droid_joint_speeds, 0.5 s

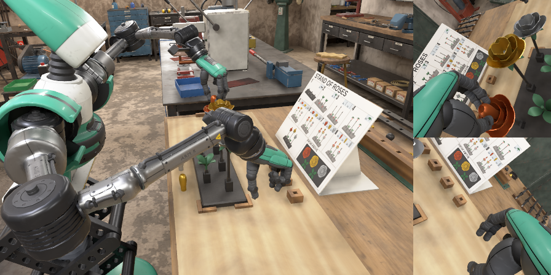R joints 95 75 -73 105 89 -63 4, 549 -302 165, 1 0 -100, 90 44 1, 43, tips 15 18 125, 24 76 126, 6 76 125, -10 41 66, -21 39 60. L joints 140 57 -110 116 101 -58 20, 494 122 243, 1 1 -100, -78 62 0, 16, tips 16 -31 124, 24 -63 125, 7 -61 125, -10 -41 57, -21 -41 51. Torso joints 189. Base. Camera 360 -895 598, 9 89 -44, 99 -12 -4

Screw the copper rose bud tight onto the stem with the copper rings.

[0.00, 0.00, 0.00, 0.01, 0.00, 0.00, 0.00, 0.55, 0.000, 0.000, 0.000, 0.000, 0.000, 0.000, 0.000, 0.000, 0.000, 0.000, 0.000, 0.000, 0.000, 0.000, 0.000, -0.52, -0.32, 0.41, -0.81, 1.04, -0.70, -2.42, 1.00, 0.000, 0.000, 0.000, 0.000, 0.000, 0.000, 0.000, 0.000, 0.000, 0.001, -0.002, -0.001, -0.001, -0.003, -0.001, -0.001, 0.000, 0.000, 0.000]
